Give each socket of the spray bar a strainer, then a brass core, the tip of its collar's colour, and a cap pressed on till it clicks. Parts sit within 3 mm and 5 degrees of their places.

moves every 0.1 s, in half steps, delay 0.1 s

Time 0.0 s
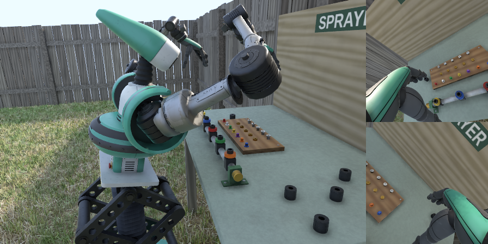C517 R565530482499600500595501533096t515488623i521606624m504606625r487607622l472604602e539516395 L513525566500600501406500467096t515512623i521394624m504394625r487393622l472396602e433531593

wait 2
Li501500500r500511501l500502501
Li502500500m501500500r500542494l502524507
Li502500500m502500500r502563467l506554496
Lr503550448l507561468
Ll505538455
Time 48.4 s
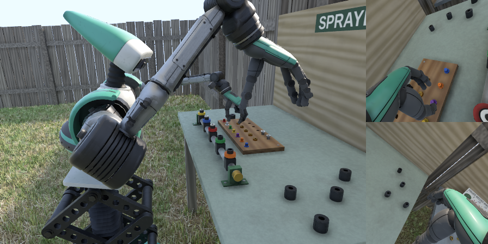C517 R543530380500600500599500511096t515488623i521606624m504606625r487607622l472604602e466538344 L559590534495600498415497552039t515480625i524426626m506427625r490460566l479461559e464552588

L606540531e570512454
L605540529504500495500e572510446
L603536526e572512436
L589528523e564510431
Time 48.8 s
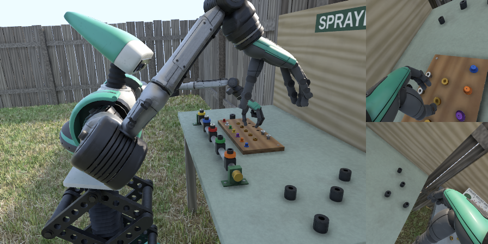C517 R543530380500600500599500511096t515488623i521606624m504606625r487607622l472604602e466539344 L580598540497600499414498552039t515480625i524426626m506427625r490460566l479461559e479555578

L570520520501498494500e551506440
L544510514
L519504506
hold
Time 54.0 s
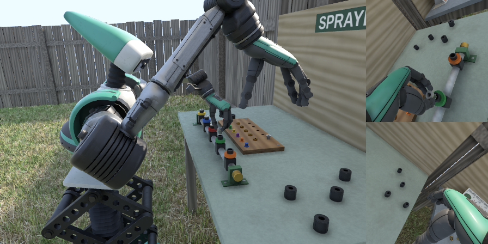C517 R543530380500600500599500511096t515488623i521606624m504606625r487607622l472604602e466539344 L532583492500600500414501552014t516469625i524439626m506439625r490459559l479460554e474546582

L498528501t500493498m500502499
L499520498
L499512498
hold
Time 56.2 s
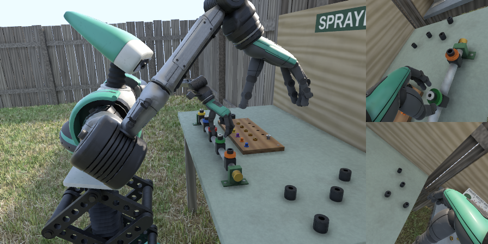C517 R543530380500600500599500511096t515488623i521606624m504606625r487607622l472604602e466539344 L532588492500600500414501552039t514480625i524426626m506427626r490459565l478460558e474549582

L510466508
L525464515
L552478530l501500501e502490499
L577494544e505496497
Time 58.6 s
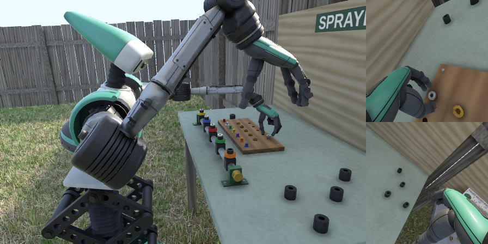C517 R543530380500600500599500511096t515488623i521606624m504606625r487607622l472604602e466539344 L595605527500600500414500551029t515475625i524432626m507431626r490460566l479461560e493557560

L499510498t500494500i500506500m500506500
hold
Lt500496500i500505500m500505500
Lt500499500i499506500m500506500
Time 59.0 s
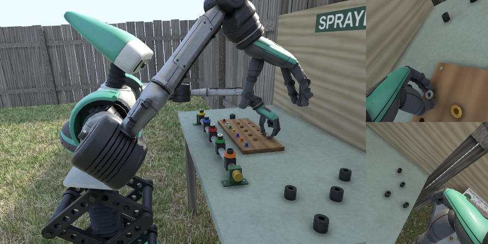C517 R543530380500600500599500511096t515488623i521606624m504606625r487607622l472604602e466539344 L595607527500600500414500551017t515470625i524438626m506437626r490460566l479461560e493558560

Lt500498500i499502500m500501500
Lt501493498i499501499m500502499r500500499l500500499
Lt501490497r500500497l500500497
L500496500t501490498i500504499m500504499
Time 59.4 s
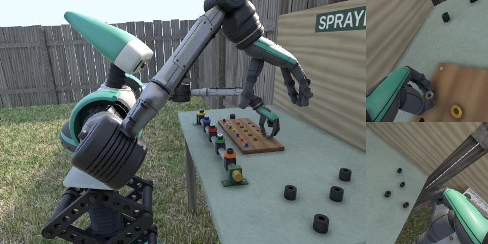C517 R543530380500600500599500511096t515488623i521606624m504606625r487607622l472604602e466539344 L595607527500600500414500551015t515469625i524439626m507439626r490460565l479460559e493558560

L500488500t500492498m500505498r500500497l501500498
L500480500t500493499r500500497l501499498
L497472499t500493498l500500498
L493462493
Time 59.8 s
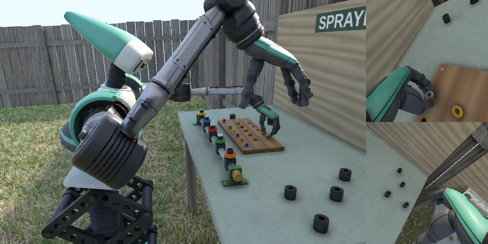C517 R543530380500600500599500511096t515488623i521606624m504606625r487607622l472604602e466539344 L595605527500600500414500551014t515469625i524440626m507439626r490460561l479460556e493558560

L486454483m499504498r500499498l500500498
L469452463e487474524
L453450443
L440456427
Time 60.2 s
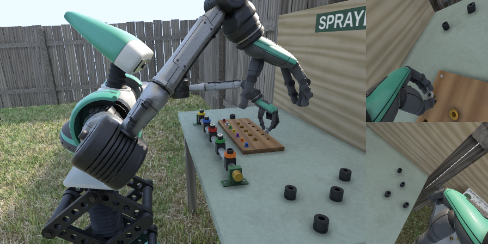C517 R543530380500600500599500511096t515488623i521606624m504606625r487607622l472604602e466539344 L591596522501600500414500551014t515469625i524440626m506439625r490459559l479460554e492554563

L437462422
L435470421
L434472419
L433478417e497480502
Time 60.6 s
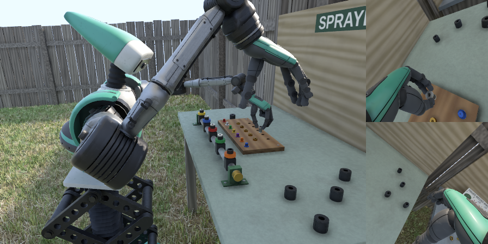C517 R543530380500600500599500511096t515488623i521606624m504606625r487607622l472604602e466539344 L578588506501600500414501551014t515469625i524440626m506439625r490459559l479460553e488550568

L433478417
L432480418
L432484418
L433486417
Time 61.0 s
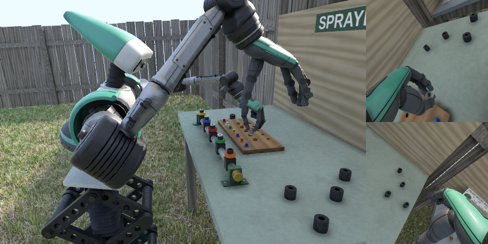C517 R543530380500600500599500511096t515488623i521606624m504606625r487607622l472604602e466539344 L563584490501600500414501551014t515469625i524440626m506439625r490459559l479460553e488547568

L435486416
L433486417e518480473
L432488418e521478466
L433492420e523484462
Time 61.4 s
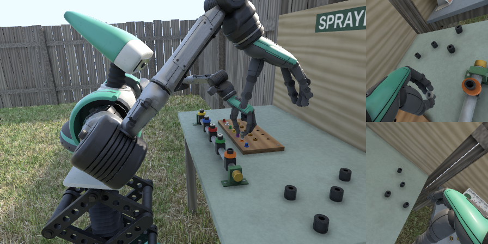C517 R543530380500600500599500511096t515488623i521606624m504606625r487607622l472604602e466539344 L549581473501600500414501551014t515469625i524440626m506439625r490459559l479460553e491544564

L439492426499502503500e524486457
L451496439e520490462
L465496456e514492471
L481498476500500500500e507494483
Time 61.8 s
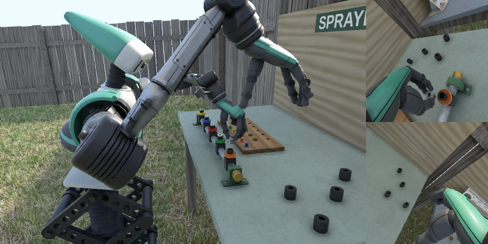C517 R543530380500600500599500511096t515488623i521606624m504606625r487607622l472604602e466539344 L538580459500600500414500552014t515469625i524440626m506439625r490459559l479460553e495541556

L493498493
hold
hold
L500510500496500501500
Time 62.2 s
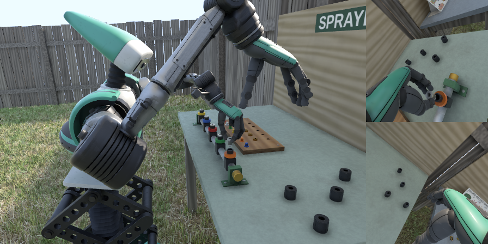C517 R543530380500600500599500511096t515488623i521606624m504606625r487607622l472604602e466539344 L536580457500600500414500551014t515469625i524440626m506439625r490459559l479460553e496540554

L500522500491500501500
L498532501
L501532502
L501528502
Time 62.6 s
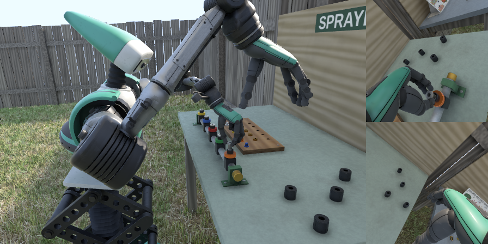C517 R543530380500600500599500511096t515488623i521606624m504606625r487607622l472604602e466539344 L536585457500600496414501551014t515468625i524440626m506439625r490459559l479460553e496543556

L500522500
hold
hold
hold
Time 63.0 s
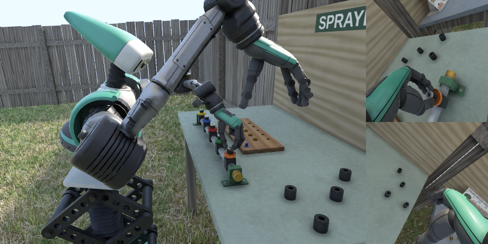C517 R543530380500600500599500511096t515488623i521606624m504606625r487607622l472604602e466539344 L536589457500600496414502551014t514468625i524440626m506439625r490459559l479460553e496545556

hold
Li499505498m500504499r500499500
hold
hold
hold
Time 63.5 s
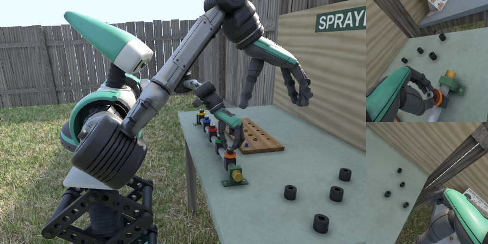C517 R543530380500600500599500511096t515488623i521606624m504606625r487607622l472604602e466539344 L536589457500600496414502551014t514468625i524441625m506439626r490458559l479460553e496545556

Lt501496499i499502499m500502499
Lt501500500i500500501m500500499
Lt500501500i500499500m500499500
Lt500501500i500499500m500498500
Lt500502500i500498499m500497500
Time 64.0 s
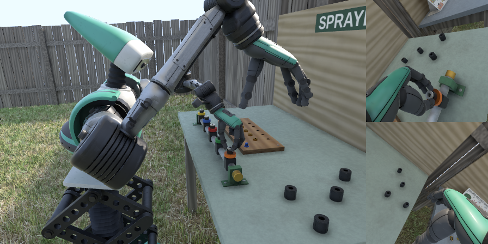C517 R543530380500600500599500511096t515488623i521606624m504606625r487607622l472604602e466539344 L536589457500600496414502551016t515470625i524440626m506438626r490458559l479460553e496545556

Lt500503500i500497500m500497500
Lt500507500i500491500m500493500r500500502l500500502
Lt500507500i500490500m500492500r500501505l500500503
Ll500500503
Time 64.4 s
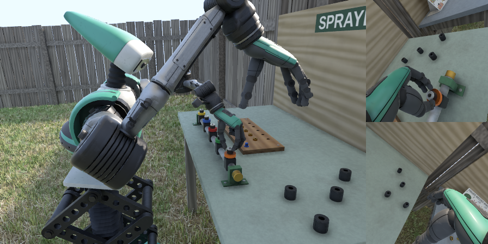C517 R543530380500600500599500511096t515488623i521606624m504606625r487607622l472604602e466539344 L536589457500600496414502551024t514473625i524435626m506434626r490458560l479460554e496545556

Li499497500r500502503l500500503
Lt501501500r500500502
Lr500500502l500500502
L498492501m500501500
L498480501
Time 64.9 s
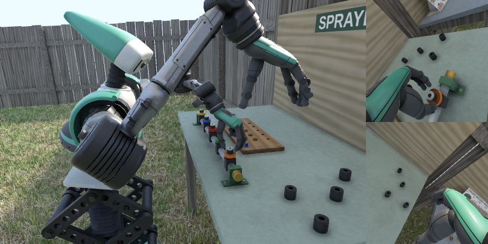C517 R543530380500600500599500511096t515488623i521606624m504606625r487607622l472604602e466539344 L536589457500600496414502551036t515478625i523428626m506427626r490460565l478460558e496545556

L500466500l501501501
L499458498
L499454498
L500456500e497476499
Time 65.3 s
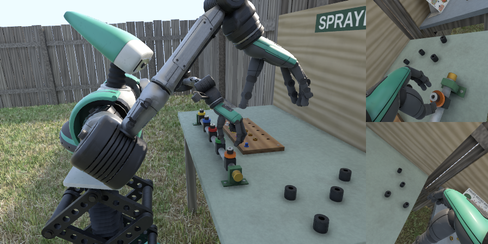C517 R543530380500600500599500511096t515488623i521606624m504606625r487607622l472604602e466539344 L536583457500600496414502551035t515478625i523428626m506428626r490460566l479461559e496543556

L500466500e497478499
L500482500
hold
hold
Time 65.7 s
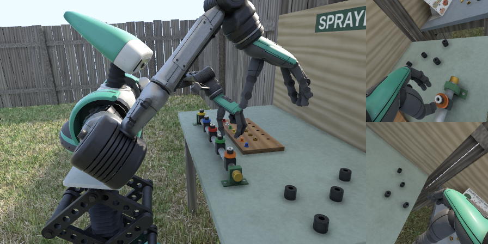C517 R543530380500600500599500511096t515488623i521606624m504606625r487607622l472604602e466539344 L536576457500600496414502551035t515478625i523428626m506428626r490460566l479461560e495539555

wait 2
L498498501t500504500i500495501m500504498
Lt500514501i498484502m499517486
Lt500525500i495475500m499524470
L500500500t500526499i493476498m500522456
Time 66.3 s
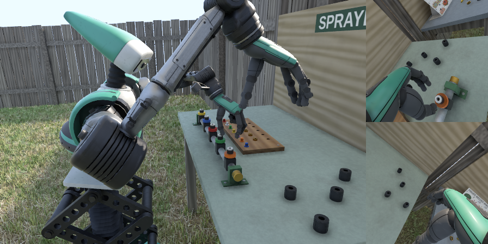C517 R543530380500600500599500511096t515488623i521606624m504606625r487607622l472604602e466539344 L536576457500600496414501551040t515483625i523421627m506435621r490460566l479461560e495539555

Lt500520497i494482496m501511468
hold
Lm501501494
Lm500500496
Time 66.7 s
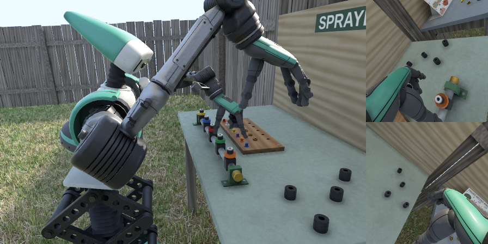C517 R543530380500600500599500511096t515488623i521606624m504606625r487607622l472604602e466539344 L536576457500600496414501551068t515510623i516397625m506457579r490460566l479461560e495539555

Lt500501500
hold
hold
hold
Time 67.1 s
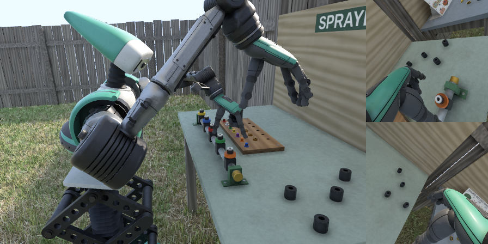C517 R543530380500600500599500511096t515488623i521606624m504606625r487607622l472604602e466539344 L536576457500600496414501551070t515512623i515397625m506457575r490460566l479461560e495539555

L506506520t500497501i499503501
L513512544t500492502i499508501
L521520573t500489501i500512500
L528524590t500488500i500510497
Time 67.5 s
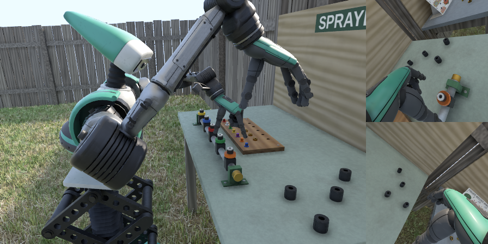C517 R543530379500600500599500511096t515488623i521606624m504606625r487607622l472604602e466539344 L537577461500600497414501551065t515509624i515401626m506457575r490460566l479461560e494540558

L533528601t500491498i500509491
L533528604t500491493i501511484e448518565
L531530605t500488485i501511485
L533528604502500499500t500490484i501508491
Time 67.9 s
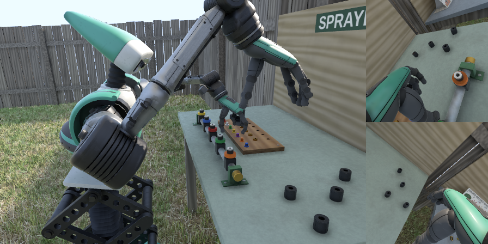C517 R543530380500600500599500511096t515488623i521606624m504606625r487607622l472604602e466539344 L544583481499600496414501551042t515495622i515418617m506457575r490460566l479461560e485546572

L533528604t501491489i500503497
L533528604t500496496i500502500
L533528604t500497499
L533528604502498499500t500498499i500501500m500500499e462508526
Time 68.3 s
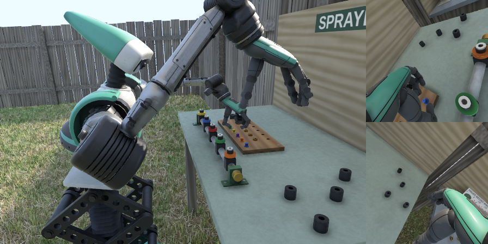C517 R543530380500600500599500511096t515488623i521606624m504606625r487607622l472604602e466539344 L551589502500600497414501552026t516482607i516425608m506457575r490460566l479461560e475550581

L533530604t501496499i501503499m500500497r500500498l500500498e468506520
L533528604t501500500i500501500m500499500r499500500l499500500e473508517
L533528604503500501500t501500500m500500501l500500501e479510512
L533530604i500499500r500500501l500500501e486512507
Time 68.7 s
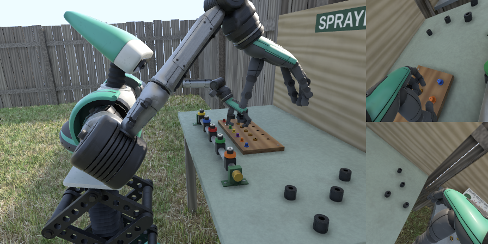C517 R543530380500600500599500511096t515488623i521606624m504606625r487607622l472604602e466538344 L558595523500600497414501551022t516480606i517428607m506457573r490460565l479461559e468552586

L534528603i500499500e491510504
L533528604
L531530605502500499500
L533528604
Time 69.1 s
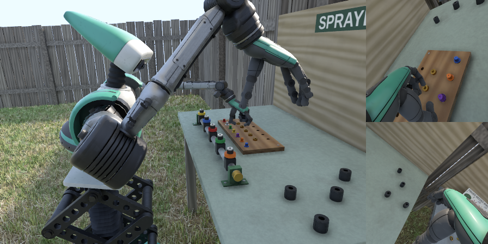C517 R543530380500600500599500511096t515488623i521606624m504606625r487607622l472604602e466539344 L565601545499600498414500551024t517480606i517427608m506457574r490460566l478461560e466554587

L532528599
L529526592502500499500
L523522576
L516514555
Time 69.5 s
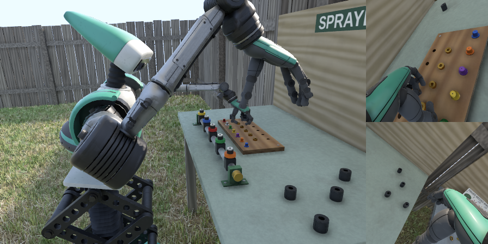C517 R543530380500600500599500511096t515488623i521606624m504606625r487607622l472604602e466539344 L572607565500600498414501551024t517480606i517426608m506457574r490460566l478461560e469557585

L508506529
L504502509
hold
L500500500502500499500
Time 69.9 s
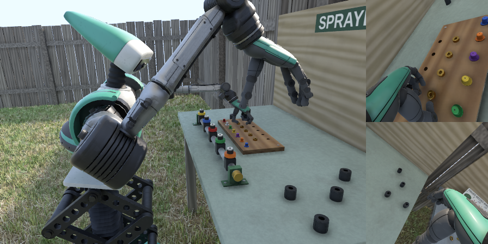C517 R543530380500600500599500511096t515488623i521606624m504606625r487607622l472604602e466539344 L575609572500600499414501551024t517480606i517426608m506457574r490460566l478461560e472559583

hold
hold
L499512498t499498500i500503500
L499524498503500501500t500496500i501505500e500500500
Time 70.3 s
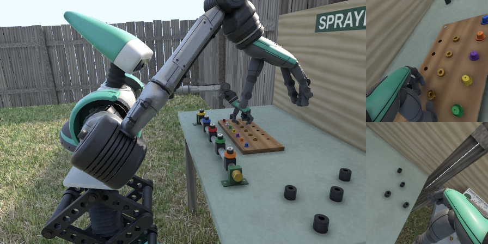C517 R543530380500600500599500511096t515488623i521606624m504606625r487607622l472604602e466539344 L575609572500600499414501551024t517480606i517426608m506457574r490460566l478461560e472559583

L501528497t500496500
L502518499t501496500i501505500
L500512500i500505500
Lt500498500i500505500
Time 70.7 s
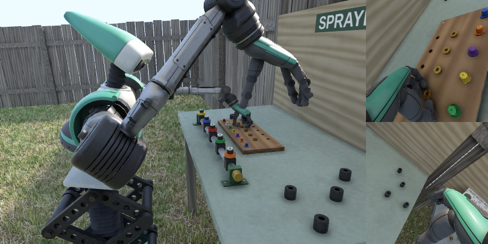C517 R543530380500600500599500511096t515488623i521606624m504606625r487607622l472604602e466539344 L575614572500600500414500551017t517476606i518432608m506457574r490460566l478461560e472559583

Lt500498500i500505500
Lt500497500i500504500
Lt500496500i500504500
Lt500496500i500504501
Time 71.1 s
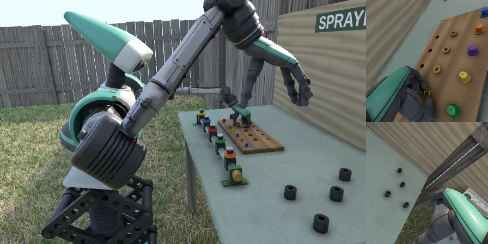C517 R543530380500600500599500511096t515488623i521606624m504606625r487607622l472604602e466539344 L575614572500600500414500551011t517473606i518437607m506457574r490460566l478461560e472559583

Lt500501500i500500501
Lt500499499i500502499m500500499r500500499l500500499
L498502501t501496498i501504498m500500497r500500497l501500497
L498494501
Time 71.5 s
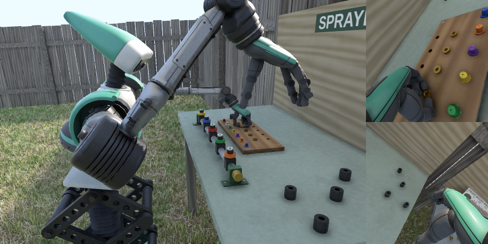C517 R543530380500600500599500511096t515488623i521606624m504606625r487607622l472604602e466539344 L575614572500600500414500551009t517472607i518438608m506457574r490460566l478461559e472559583

L497484499t501496499i501505499m500500497r500500497l501499497
L485470496i501505498m500500497r500500497l501500497
L467460491m500500497r500500497l500500498
L440450488m500500497r500500497l500500498
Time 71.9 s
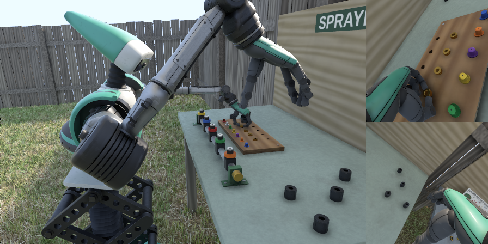C517 R543530380500600500599500511096t515488623i521606624m504606625r487607622l472604602e466539344 L574612572500600500414500551007t518470607i518439608m506457570r490460562l479460556e470558584

L420444482
L406442480t499497498m500500497r500499497l500499498
L401444476498500501500
L398446476m500500497l500499498
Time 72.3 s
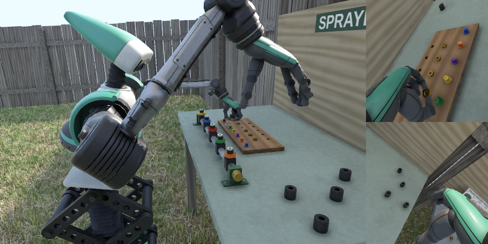C517 R543530380500600500599500511096t515488623i521606624m504606625r487607622l472604602e466539344 L559601569501600501414500551007t518470607i518438608m506457567r491460559l479460553e455554592

L398448476m500499498r499499499
L399454477
L405460478
L423472483m500499499r500499499l500499499
